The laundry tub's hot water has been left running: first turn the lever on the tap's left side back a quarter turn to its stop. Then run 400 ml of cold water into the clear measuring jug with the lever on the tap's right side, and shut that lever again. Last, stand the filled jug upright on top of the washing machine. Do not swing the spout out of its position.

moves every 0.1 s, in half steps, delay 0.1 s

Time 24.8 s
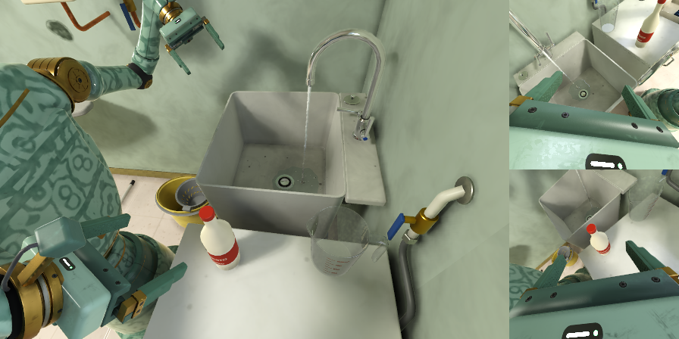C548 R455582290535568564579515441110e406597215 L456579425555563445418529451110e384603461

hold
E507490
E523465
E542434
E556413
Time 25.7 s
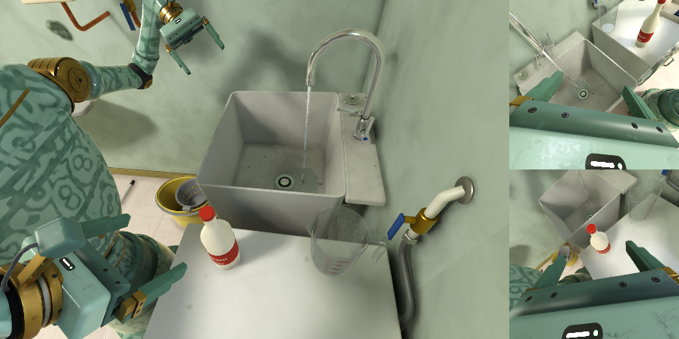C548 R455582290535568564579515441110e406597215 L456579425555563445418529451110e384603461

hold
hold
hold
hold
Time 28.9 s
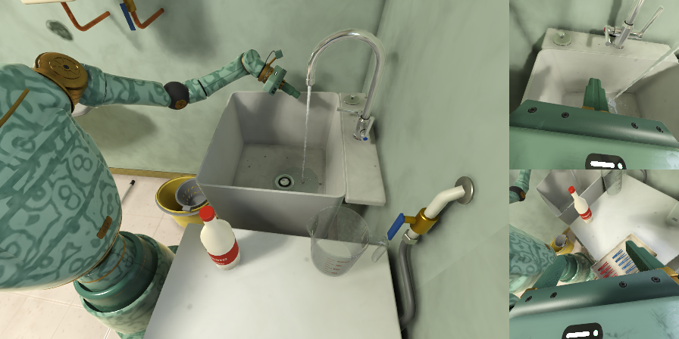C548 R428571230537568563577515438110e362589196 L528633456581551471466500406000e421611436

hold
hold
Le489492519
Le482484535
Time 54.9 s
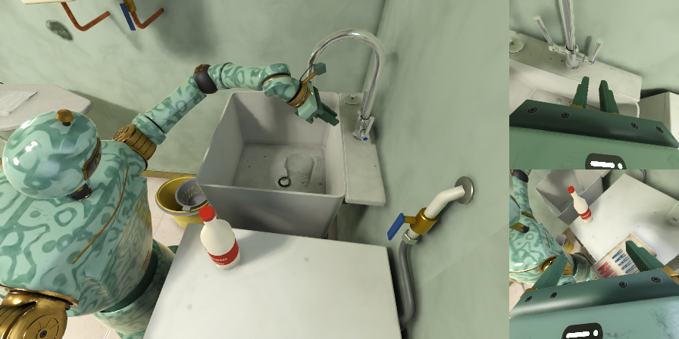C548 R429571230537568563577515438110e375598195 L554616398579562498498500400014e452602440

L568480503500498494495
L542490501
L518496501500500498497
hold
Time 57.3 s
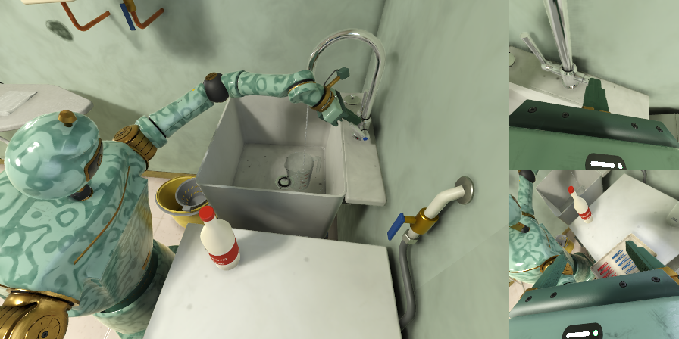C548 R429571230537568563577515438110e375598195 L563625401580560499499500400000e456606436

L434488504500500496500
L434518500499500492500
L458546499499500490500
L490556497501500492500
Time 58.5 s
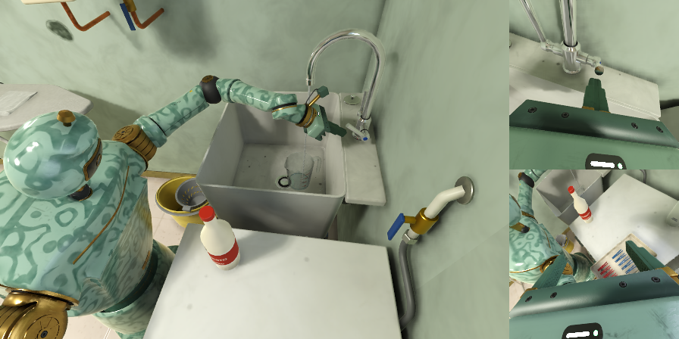C548 R429571230537568563577515438110e375598195 L557636401585553499499500400000e451613444

hold
hold
hold
hold
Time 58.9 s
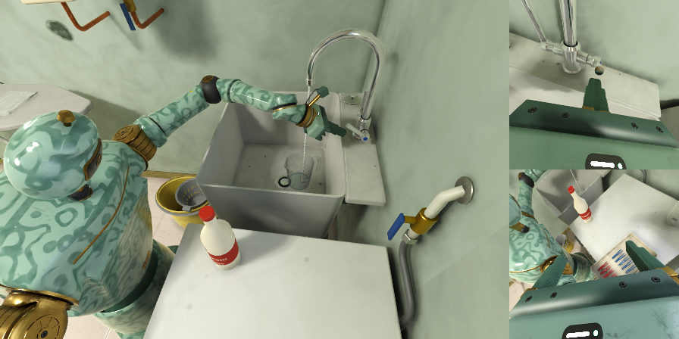C548 R429571230537568563577515438110e375598195 L557636401585553499499500400000e451613444

hold
hold
hold
hold
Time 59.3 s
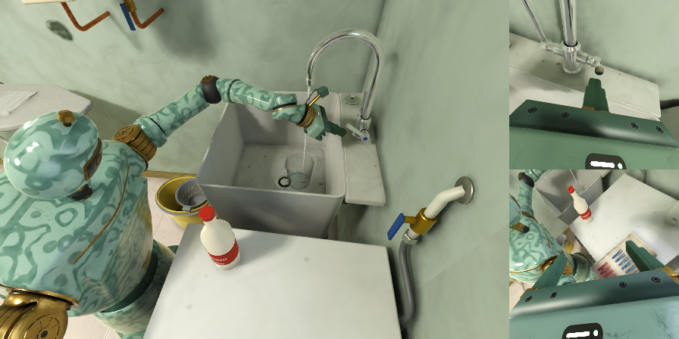C548 R428571230537568563577515438110e375598195 L557636401585553499499500400000e451613444

hold
hold
hold
hold
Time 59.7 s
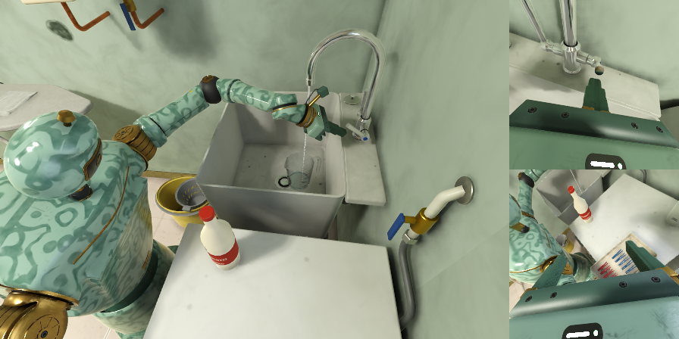C548 R428571230537568563577515438110e375598195 L557636401585553499499500400000e451613444

hold
hold
hold
hold
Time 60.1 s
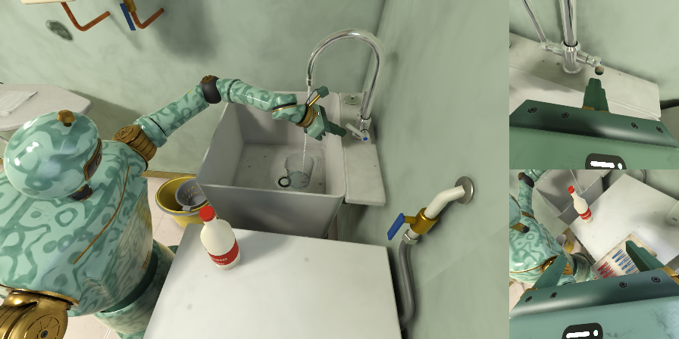C548 R428571230537568563577515438110e375598195 L557636401585553499499500400000e451613444

hold
hold
hold
hold
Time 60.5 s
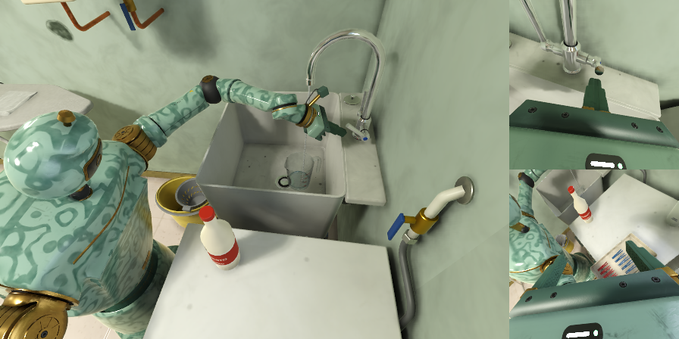C548 R428571230537568563577515438110e375598195 L557636401585553499499500400000e451613444

hold
hold
hold
hold
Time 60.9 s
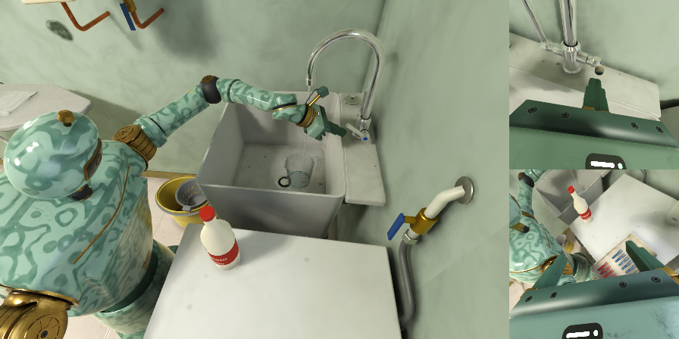C548 R428571230537568563577515438110e375598195 L557636401585553499499500400000e451613444

hold
hold
hold
hold
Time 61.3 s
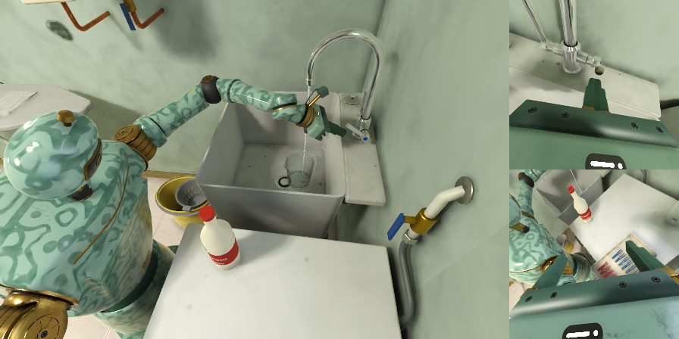C548 R428571230537568563577515438110e375598195 L557636401585553499499500400000e451613444

hold
hold
hold
hold
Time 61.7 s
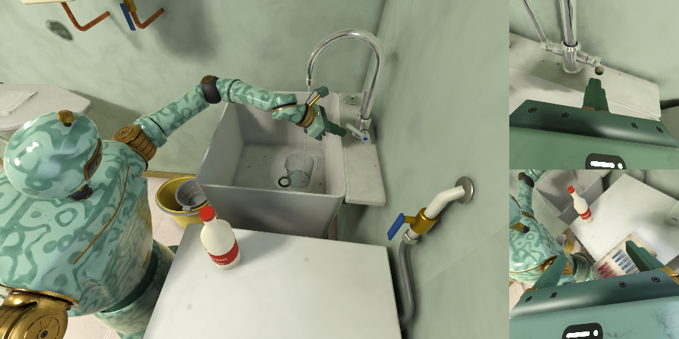C548 R428571230537568563577515438110e375598195 L557636401585553499499500400000e451613444

hold
hold
hold
hold
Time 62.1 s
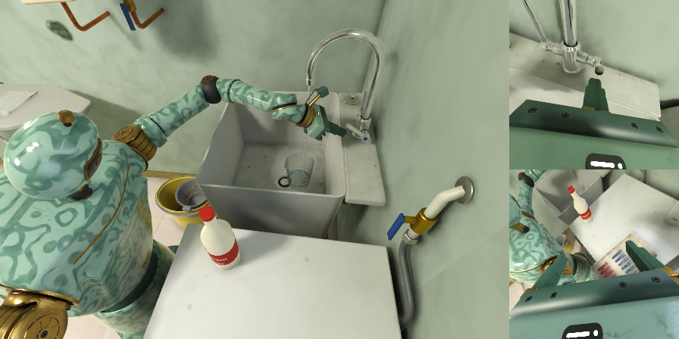C548 R428571230537568563577515438110e375598195 L557636401585553499499500400000e451613444

hold
hold
hold
hold
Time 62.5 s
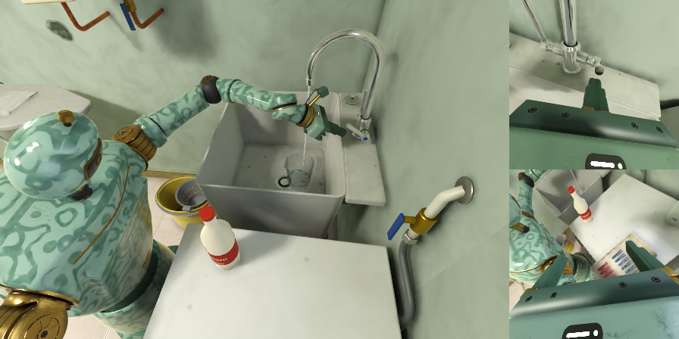C548 R428571230537568563577515438110e375598195 L557636401585553499499500400000e451613444

hold
hold
hold
hold
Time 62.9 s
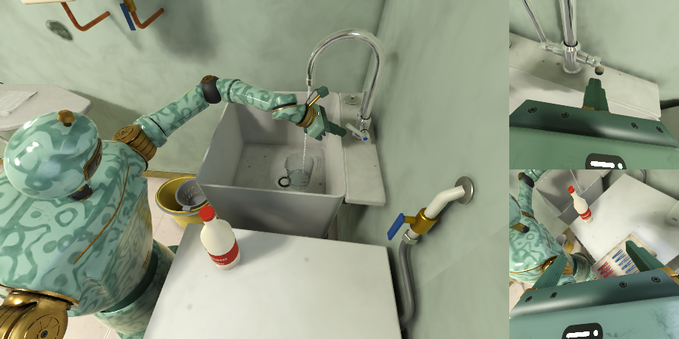C548 R428571230537568563577515438110e375598195 L557636401585553499499500400000e451613444

hold
hold
hold
hold
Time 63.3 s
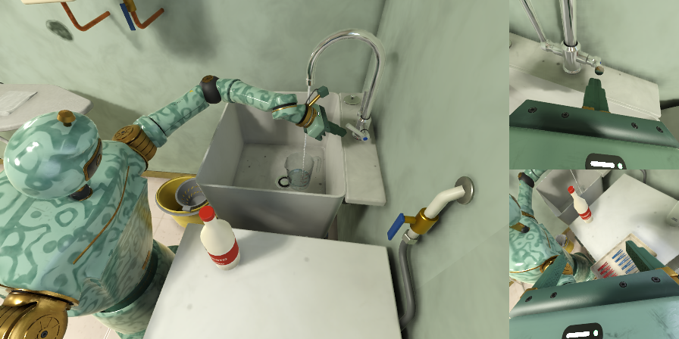C548 R428571230537568563577515438110e375598195 L557636401585553499499500400000e451613444

hold
hold
hold
hold
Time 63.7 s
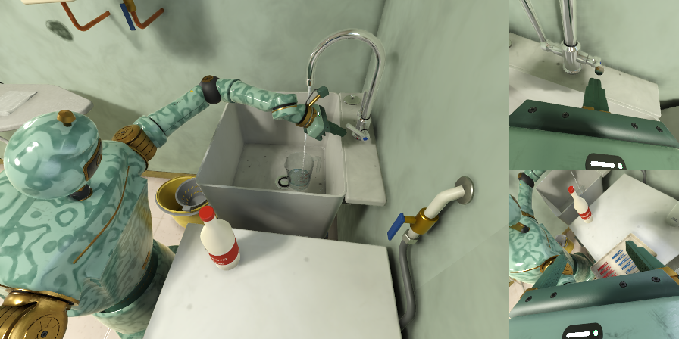C548 R428571230537568563577515438110e375598195 L557636401585553499499500400000e451613444

hold
hold
hold
hold
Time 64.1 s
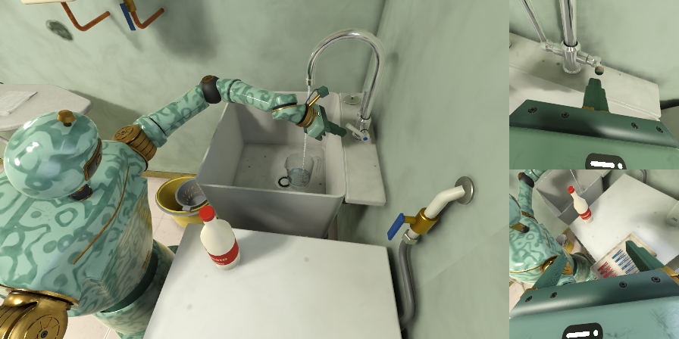C548 R428571230537568563577515438110e375598195 L557636401585553499499500400000e451613444

hold
hold
hold
hold
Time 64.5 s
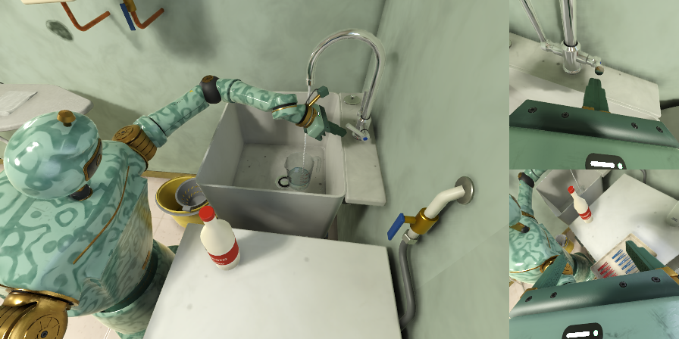C548 R428571230537568563577515438110e375598195 L557636401585553499499500400000e451613444

hold
hold
hold
hold
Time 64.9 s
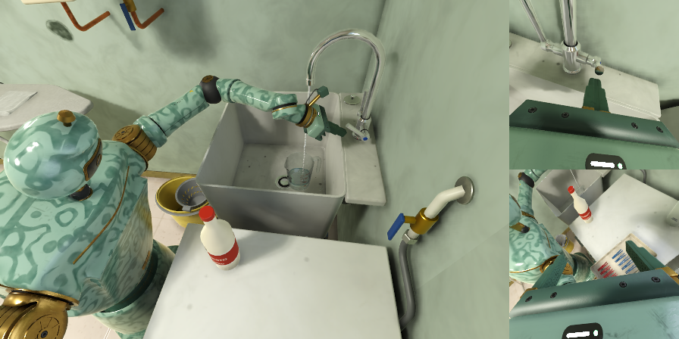C548 R428571230537568563577515438110e375598195 L557636401585553499499500400000e451613444

hold
hold
hold
hold
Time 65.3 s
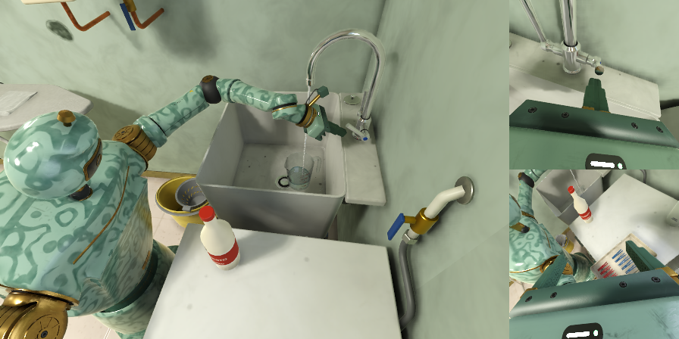C548 R428571230537568563577515438110e375598195 L557636401585553499499500400000e451613444

hold
L506486498
L514474497
L522466496
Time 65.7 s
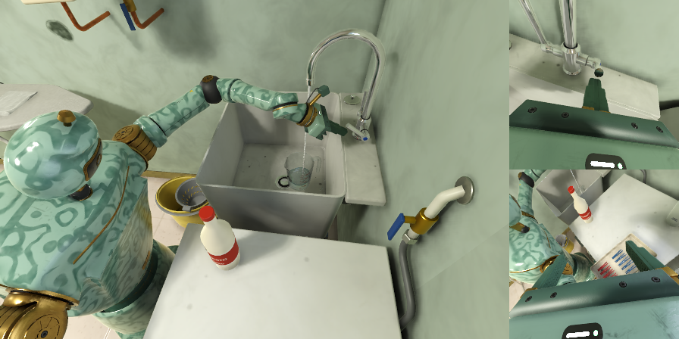C548 R428571230537568563577515438110e375598195 L558633400584554499499500400000e452612442

L528466496
L540458495e524478468
L548460495
L552470496
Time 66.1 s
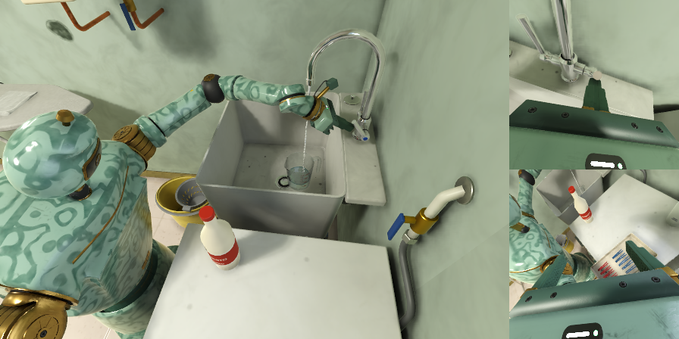C548 R428571230537568563577515438110e375598195 L563629400583555499499500400000e456608437

L555478494
L552486496
L548492495
L536494498
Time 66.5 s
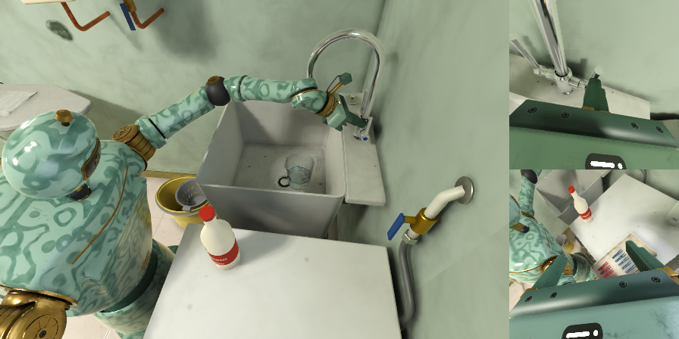C548 R428571230537568563577515438110e375598195 L570626398583555499499499400000e460608430

hold
hold
hold
L526496500
